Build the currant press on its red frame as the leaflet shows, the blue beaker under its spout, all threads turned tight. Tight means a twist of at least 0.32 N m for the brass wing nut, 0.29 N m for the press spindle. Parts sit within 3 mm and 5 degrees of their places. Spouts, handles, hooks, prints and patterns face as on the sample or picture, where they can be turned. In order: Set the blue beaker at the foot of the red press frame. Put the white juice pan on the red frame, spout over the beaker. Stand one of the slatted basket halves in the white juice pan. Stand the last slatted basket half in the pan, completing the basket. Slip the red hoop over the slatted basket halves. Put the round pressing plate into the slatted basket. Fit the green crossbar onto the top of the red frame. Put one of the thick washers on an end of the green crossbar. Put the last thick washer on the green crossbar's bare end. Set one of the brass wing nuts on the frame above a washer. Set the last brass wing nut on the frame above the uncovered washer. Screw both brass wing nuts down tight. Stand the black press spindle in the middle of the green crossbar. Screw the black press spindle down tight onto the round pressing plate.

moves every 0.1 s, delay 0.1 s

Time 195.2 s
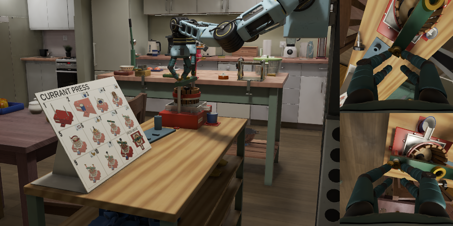C513 R523553706500600500476500403018t518482631i519517631m481517631r481483631e596502711 L509553650500600500600500508018t519517631i519483631m481483631r481517631e551511583

R507501508500570500500 L491501502500570500500
R508501506500571500500t500501499 L492501504500571500500t500499500
R510501504500570500500 L494501505500571500500
R511501501500570500500 L496501506500570500500
R511501499500570499500t500501500 L498501508500570500500
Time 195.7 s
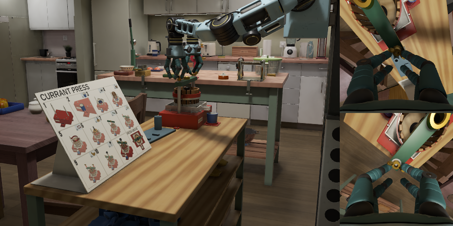C513 R527553709500600500403500477019t518483631i519518631m481517631r481483631e600506712 L505553653500600499553499415018t519517631i519483631m481483631r481517631e547505584

R511501497500571499500t500502499i500496499m500497499r500503499 L500500509500570499500
R510501494500571500500t500505498i500491497m500492497r500508497 L502501508500570500500t499499499
R509501492500571500500t500508498i500488496m500488496r500512496 L505501508501570500500i500500501
R508501490500570500500m500491497r500509497e513514500 L507500507501571500500
R506501488500570499500t500505499i500491497 L509500505501571500500
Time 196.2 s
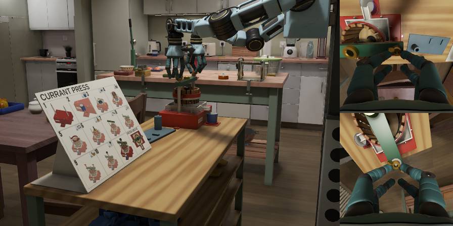C513 R531553708499600500435500576012t518486630i519514630m481509628r481491628e603513710 L505553657500600499450499413018t519517631i519483631m481483631r481517631e546500588

R503501488500570499500i500495499m500500501r500500501 L511501503500570500500
R501502487500566499500t500501500i500497499m500502501r500498501 L511501502500566500500i500500499
R500501490500546500500t500498501i500501500m500505502r500495502 L509500500500546500500
R500501494501523500500m500505502r500495502 L505500499t500499500
R500502498501507500500t501497501i500501501m500505502r500495502 L503500498501507500500
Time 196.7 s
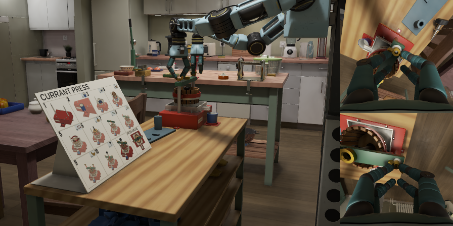C513 R532553704500600500521500598010t518487630i519513630m481510629r481490629e603519703 L508553659499600499401499488018t518517631i519482631m481483631r481517631e546499588

Rt501500500i500499500m500501501r500499501
hold
R501501498i500500501 Li500501500
Rm500501500r500499500
R500501500500490500500t500500501 L500500498500489499500e506487527
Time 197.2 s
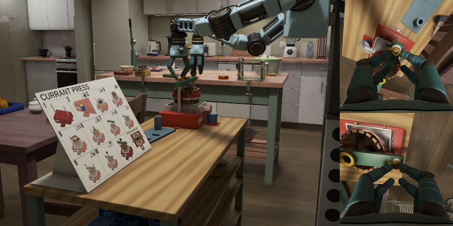C513 R532553704500600500524500597011t519486630i519513630m481512630r481488630e604519702 L508553660499600500400499491018t519517631i519482631m481483631r481517631e546499587

R500501503500471500500 L497500497500471499500i500502500
R500498506500452500500 L494498495500452499500t500500501i500501500
R499495509500438499500t500498500i500502500m500503501r500497501 L494495493500438500500
R496492509500432499500t500497500i500504500m500504501r500496501 L494493490500432500500t500501500i500499500
R494490507500429500500 L495491487500429500500
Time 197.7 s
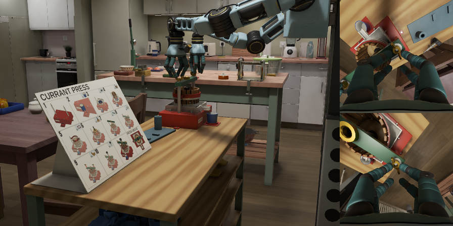C513 R532552706500600500464500593013t519485631i519514631m481514631r481486631e604516707 L506551659500600500423500436017t519517632i519484631m481483631r481517631e546498589

R492491506499428500500i500502500 L497492486501428500500
R491492504499428500500 L499493486501428500500
R489495502500428500500 L502495486501428500500
R489497500500428500500 L504497486500428500500e505501512
R489499497500428500500 L506499487500428500500e505502512
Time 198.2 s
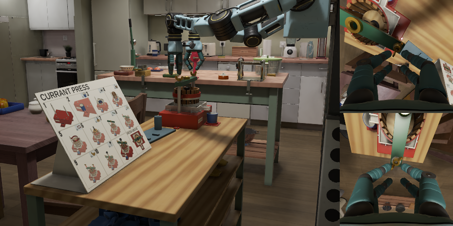C513 R528548709500600500400500509018t519483631i519517631m481517631r481483631e601508712 L504548654500600500523500403018t519517631i519483631m481483631r481517631e546501585

R490500495500428500500 L508500489500428500500
R491501492500428500500 L510501491501428500500
R492501490500428500500 L512502493501428500500
R494503489500428500500 L513504495501428499500
R496505488500428500500e504492511 L513506498501428499500
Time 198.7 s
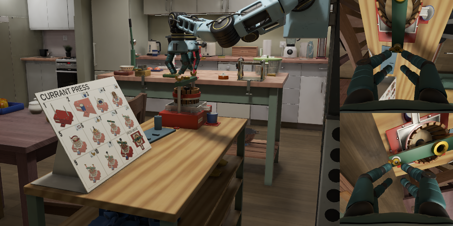C513 R524548707500600500448500415018t519483631i519517631m481517631r481483631e597502712 L507548651500600500598500478018t519517631i519483631m481483631r481517631e548507582

R499509487500428500500e507494513 L512510501500428499500
R501512487500428500500 L512513503500428500500
R502513491500454500500 L508513502
R500510499500501500500 L502510498500501500500
R499506505500543500500 L495506494500543500500
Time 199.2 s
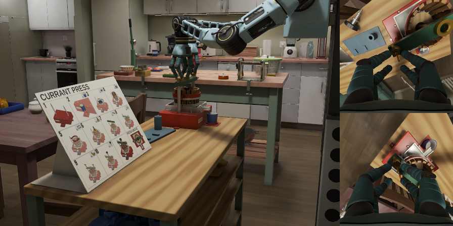C513 R523552703500600500539500408018t519483631i519517631m481517631r481483631e596500712 L512552652500600500575500566018t519517631i519483631m481483631r481517631e554514585

R498503508500564500500 L491503493500564500500
R501502509500570500500 L490502494500569500500
R504502509500571500500 L490501497501570500500
R506501508500571500500 L491501500501570499500
R508501507500570500500 L492501503500570499500i500501500
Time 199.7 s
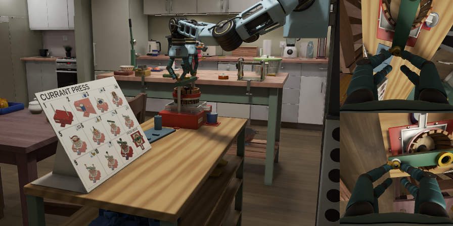C513 R524553707500600500445500416018t519483631i519517631m481517631r481483631e597503712 L507553651500600500597500476019t519518631i519482631m481483631r481517631e550510582

R510501505500570500500 L493501505500570500500t500499500e495473527
R511501503500570500500 L494500506501571500500
R512501500500570499500e517512511 L496500506501571500500
R511501498500570499500e517512509 L499500508501570500500
R511501495500570499500 L502501508500570500500
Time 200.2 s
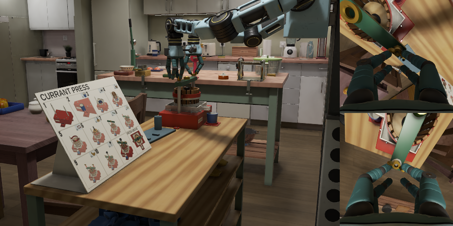C513 R528553709500600500400500509019t519483631i519518631m481517631r481483631e601508712 L504553654500600500523500403019t519518631i519483631m481483631r481517631e546502585

R509501493500571500500t500501499 L504501508500570500500
R508501491500571500500i500498499 L505500507500570500500t499498500
R507501489500571500500 L508500506501570500500
R504501488500570499500 L509500505501571500500
R502501487500570499500 L511501503501571500500
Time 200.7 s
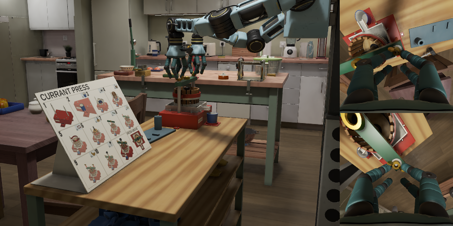C513 R532553706499600500462500593019t518483631i519518631m481517631r481483631e604515709 L506553659500600500425500434017t519517631i519483631m481483631r481517631e546499588

R501501491500547499500 L508501501500547500500
R500501498501505500500i500498500 L503500498500505500500t500500499
R499498504501465500500 L497498496500465500500
R498495508500441500500e508485530 L495495493501441500500
R497492509500432500500i500499500 L495492490501432500500t500501500
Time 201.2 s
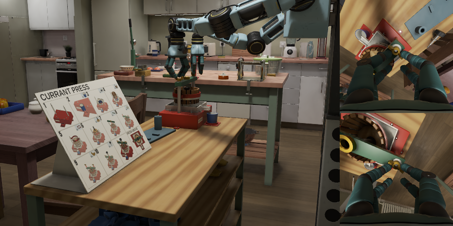C513 R532553705500600500485500599017t518483631i519516631m481517631r481483631e604517705 L506552659500600500411500454017t519516631i519483631m481483631r481517631e546498589

R495490508500429500500t500500501i500501500 L495491488501429500500e504491517
R492490505500428500500 L497491486501428499500
R490492504499428500500 L499493486500428499500
R489495502500428499500 L502495486500428499500
R489497500500428500500 L504498487500428500500
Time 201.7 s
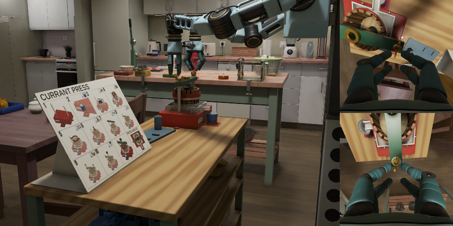C513 R529549709500600500405500531017t518483631i519517631m481517631r481483631e602509712 L504548655500600500501500400017t519517631i519483631m481483631r481517631e545499586

R489499497500428500500 L506499488500428500500
R490500495500428500500 L509500488500428500500
R491501492500428500500 L511501490501428500500
R492501490500428500500 L511502492501428500500e509507516
R494502488500428500500 L512504495501428500500e510507520
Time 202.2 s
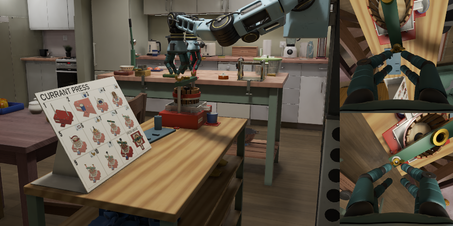C513 R524548708500600500430500428017t518483631i519517631m481517631r481483631e598502713 L507548651500600500590500457017t519517631i519483631m481483631r481517631e547506582

R496505488500428500500 L512506498500428500500e512506524
R499509487500428500500 L513510501500428499500e514507527
R501513487500428500500 L512513503500428499500
R502512490500442500500 L509512503500441500500
R502508493500465500500 L506508502500465500500
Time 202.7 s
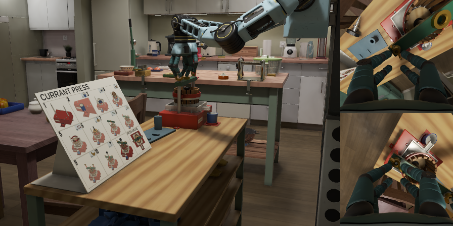C513 R523551703500600500533500406017t518483631i519517631m481517631r481483631e596500712 L511551652500600500579500562017t519517631i519483631m481483631r481517631e552513584

hold
L502501498501497500500
L501501497
hold
L501501497500500500500
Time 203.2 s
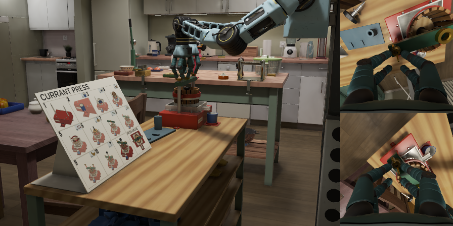C513 R524553702500600500552500414017t518483631i519517631m481517631r481483631e596500712 L512552652500600500564500577017t519517631i519483631m481483631r481517631e554515585

R499501501500512500500 L500502497500511500500
R498502504500532500500 L497503495500531500500
R498503506499549500500 L495504493500549500500
R499503507499558500500 L492503493500559500500
R500502508500561499500 L492502494500561499500
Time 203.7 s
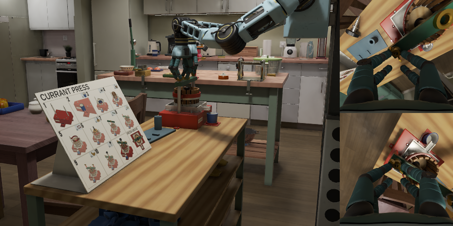C513 R523553704500600500513500401017t518483631i519517631m481517631r481483631e596501712 L511553651500600499589501545017t519517631i519483631m481483631r481517631e553513584

R502501508500561499500e511504511 L492501497500561499500
R504501507500561500500e512504514 L492500499501561499500
R506501507500561500500t500500499e514506514 L492500501501561500500
R507501506500562500500 L493501502501561500500
R508501504500562500500 L494501503500561500500
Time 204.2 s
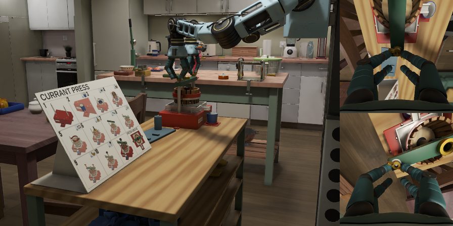C513 R524553708500600499427499431018t518483631i519517631m481517631r481483631e598503712 L506553651500600500589500454018t519517631i519483631m481483631r481517631e549508582

R509501502500561500500 L495501505500562500500
R509501501500561499500 L496500506500562500500
R510501499500561499500i500499500 L498501506501561500500t500499501
R510501497500562499500 L500501506501561500500
R509501495500562500500 L502501506500561500500
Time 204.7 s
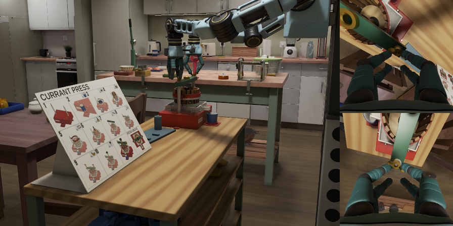C513 R529553709500600500402500519018t518483631i519517631m481517631r481483631e601508712 L504553655500600500514500401018t519517631i519483631m481483631r481517631e547502586

R508501493500561500500 L504501507500561500500
R507501492500561500500 L506501507500561500500
R506501491500561499500e511512501 L507501506501562500500
R504501490500562499500t501501501e509511499 L508501504501562500500t499500499
R503501489500561499500 L509501503500561500500
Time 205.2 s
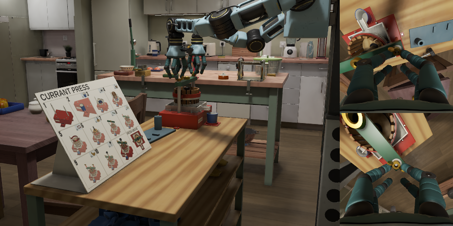C513 R532553707500600500459500591018t518483631i519517631m481517631r481483631e604515709 L506553658500600500427500431017t519517632i519483631m481483631r481517631e546499589

R501502489500561500500 L510501502500561500500
R499502489500561500500 L511500500500561500500e504489519
R498502491500550500500 L510500499501550499500e504490518
R498501494500530499500t500501499 L507501498501530500500e504491519
hold
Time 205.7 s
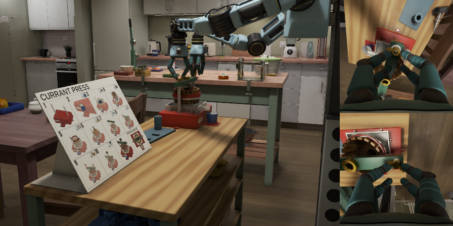C513 R532553703500600500543501590018t519483632i519517631m481517631r481483631e603519702 L509553660500600500401500512018t518517631i519483631m481483631r481517631e545498587

R500501498 L503501498500503500500t499501500
hold
hold
hold
R501501501501481500500 L499500497501480500500
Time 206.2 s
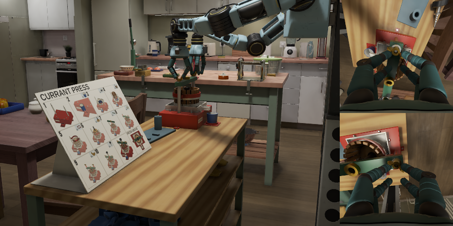C513 R532553702500600500548500588018t519483631i519517631m481517631r481483631e603519701 L509553660500600500402500517018t518517631i519483631m481483631r481517631e545498587

R502500505500461500500 L496499497501460500500t500500501
R502497508500442500500 L493496496500442499500
R500493509500434500500 L492493494500434499500t501500500
R498491509500430500500 L493491491500430500500
R495490508500429500500 L494491488500428500500
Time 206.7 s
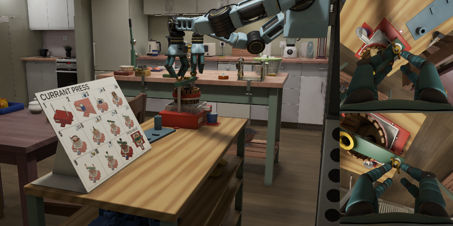C513 R532552706500600501479499598017t519483631i519517631m481517631r481483631e604517706 L506551660501600500414500449018t518517631i519483631m481483631r481517631e546498589

R493491507499428500500 L496492486501428500500
R491493506499428500500 L498494486501428500500
R490496504500428500500 L500497487500428500500e505497513
R490498502500428500500 L503499487500428500500
R489499499500428500500 L505500487500428500500
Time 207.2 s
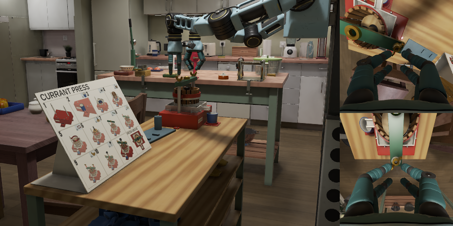C513 R528548709500600500403500524017t519483631i519517631m481517631r481483631e601509712 L504548655500600500508500400018t519518631i519483631m481483631r481517631e546500586

R489500496500428500500e500483513 L507500488501428500500
R490501493500428500500 L509501489501428500500
R491502492500428500500 L510502491501428500500
R493504490500428500500 L512505494500428499500
R495507488500428500500 L513508496500428499500
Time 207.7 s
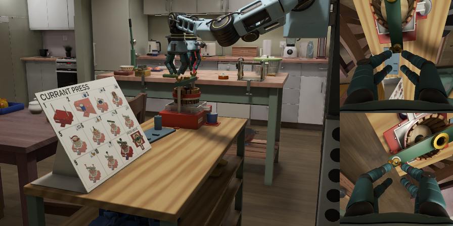C513 R524548708500600500436500423017t519483631i519517631m481517631r481483631e598502713 L507548651499600500593501464018t519518631i519483631m481483631r481517631e547506582

R497511487500428500500 L513512499500428500500
R499513488500432500500 L512513501500432500500
R500510491500453500500 L508510500500452500500
R500505495500476500500 L505506499
R500502497
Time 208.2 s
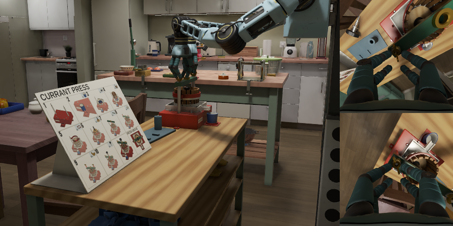C513 R523552704500600500525500403017t519483631i519517631m481517631r481483631e596500712 L511552651500600499583500555018t519518631i519483631m481483631r481517631e553513584

L501501498501499500500
hold
R500501499500504500500 L500501498501503500500
R500502501500520500500 L498502496500520500500
R500503504500539500500 L495504495500539500500e493483512
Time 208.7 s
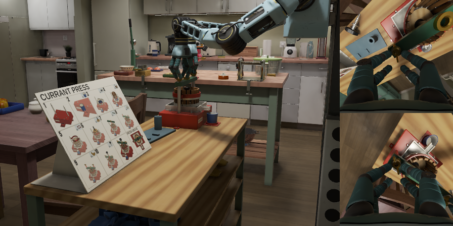C513 R523553704500600500525500403017t519483631i519517631m481517631r481483631e596500712 L511552651500600500583500555018t519518631i519483631m481483631r481517631e553514584

R501503506500552500500 L493503494501552500500
R502502507500557500500 L492503495501556499500
R503501507500557500500 L492501497501557499500
R505501507500557500500e514505514 L492501500500558500500
R507502506500557500500 L493501501500558500500
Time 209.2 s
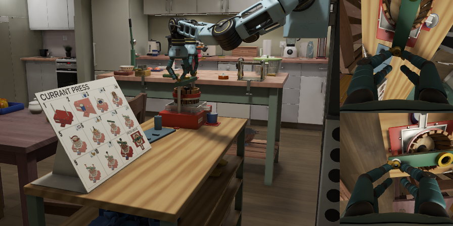C513 R524553707500600500448500414017t519483631i519517631m481517631r481483631e597503712 L507553651501600500598499478018t519518631i519483631m481483631r481517631e549509582

R508501505500558500500 L494500502500557500500t500499500
R508501503500558500500i500500499 L495500503501557500500
R509501501500558499500t500499500i500499500 L496501504501557500500
R509501499500557499500i500499500 L497501505501558500500
R509501498500557500500 L499501506500557500500
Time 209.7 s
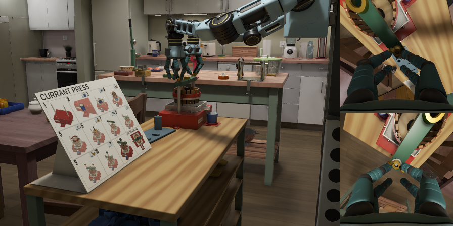C513 R527553709500600500401500487018t519483631i519518631m481517631r481483631e600506713 L504553653500600500545500411019t519518631i519483631m481483631r481517631e547504584

R509502497500557500500 L501501506500557500500t499499500
R509502495500558500500 L502500506500557500500
R508501493500558499500 L504500506500558500500
R507501492500558499500 L505501506500558500500t499499500
R506502491500557499500t499500501e511511502 L506501505501558500500
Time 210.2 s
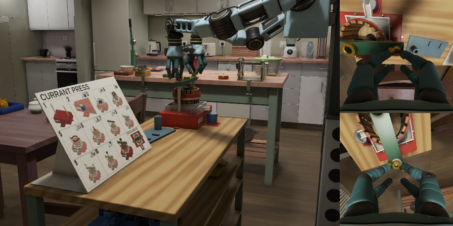C513 R531553708500600500428500569019t519482631i519518631m481517631r481483631e603512711 L504553657500600499458499409018t519517631i519483631m481483631r481517631e546500588

R504502491500557500500i500498499 L508501504501557500500
R503501490500557500500t499501500 L509500503501557500500
R502502490500558500500t500501500 L510500502500557500500
R500501489500558499500 L511500501500558500500e504489520
R499501489500554499500 L511500499500555500500t500501499e504489518
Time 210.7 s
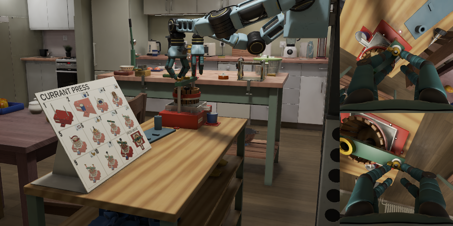C513 R532553704500600500508500600019t518482632i519517631m481517631r481483631e604517706 L507553659500600499403500475017t518516631i519483631m481483631r481517631e546499588

R499501492501537499500t501501499 L509500498501538499500
R500501495501519500500t501502499 L506501498501519499500
L503501497t500501500
R501501498500501500500
Ri500498500
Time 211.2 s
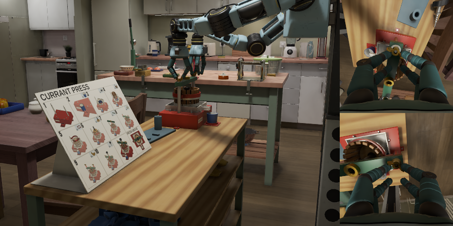C513 R532553702500600500549500587019t518482631i519517631m481517631r481483631e603519701 L509553660500600500402500518018t519517630i519483631m481483631r481517631e545498587

R500501499500496500500 L502500497500497500500t500500501
R501500501500480500500 L500500497500480500500
R502499504500461500500 L497499497500461500500
R502497508500444500500 L494497496500444500500
R500494509500434500500t500499500i500499500 L492494494500434500500
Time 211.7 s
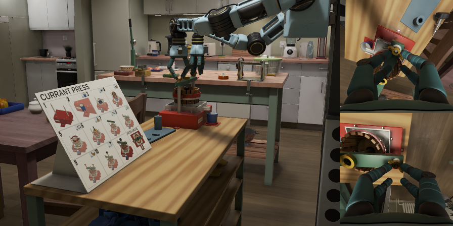C513 R532553704500600500521500598016t519484631i519516631m481517631r481483631e604519703 L508553660500600499401500488018t519517631i519483631m481483631r481517631e546498588

R497491509500430500500t500499500i500501500 L493491491501430500500
R495490508500428500500 L494490489500428500500
R493491507500428499500 L496492487500428500500
R492493506500428499500 L498494487500428500500e504494516
R490496504499428500500 L500497486500428500500
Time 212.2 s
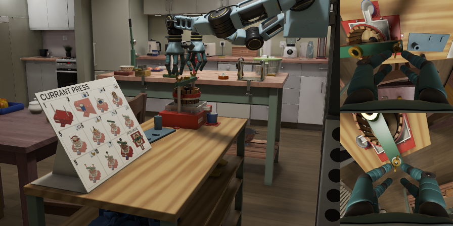C513 R530549708500600501423499564017t519483631i519517631m481517631r481483631e603512711 L504549657501600499465500406018t519517631i519483631m481483631r481517631e546498588

R489498502499428500500 L502498486500428500500
R489500499500428500500e501482516 L505500487500428500500
R489500496500428500500 L507500488501428500500
R490501494500428500500 L509502489501428500500
R491501492500428500500 L510502491500428500500
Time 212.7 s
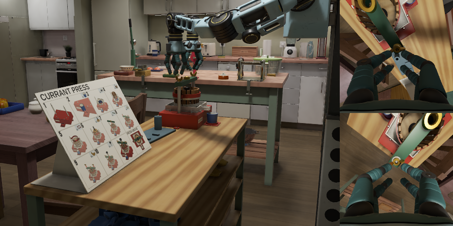C513 R526548709500600500409500459018t519483631i519517631m481517631r481483631e599504713 L505548652500600500568500427018t519517631i519483631m481483631r481517631e546503583

R493504489500428500500 L512505494500428500500
R495507488500428500500 L513508496500428500500
R497511487500428500500 L513511499500428500500
R499513488500432500500 L512513501501432500500e514507525
R500510491500453500500 L509510500501453500500e509502523
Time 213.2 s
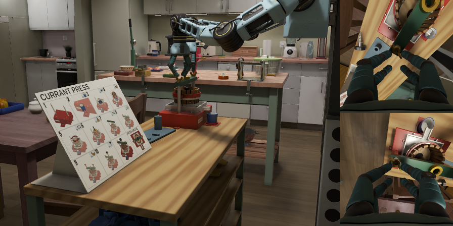C513 R523551705500600500497500400018t519483631i519517631m481517631r481483631e596500712 L510551651500600500596500529018t519517631i519483631m481483631r481517631e551511583

L505506499500476500500
hold
R500501498500499500500
hold
hold
R500502502500520500500 L498502496501520500500
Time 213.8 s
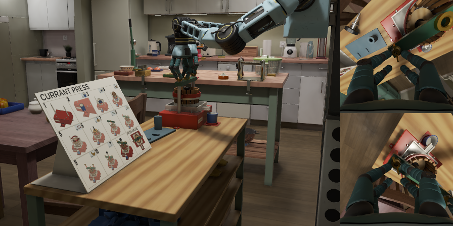C513 R523553703500600500528500404018t519483631i519517631m481517631r481483631e596500712 L511553651500600500582500557018t519517631i519483631m481483631r481517631e553514584

R500503505500540500500 L495504495501540500500
R500503507500554500500 L493504495500554500500
R501503507500557500500 L492502496500557500500
R503502507500557500500 L492501497500557499500
R505501506500557500500 L492501499500557499500
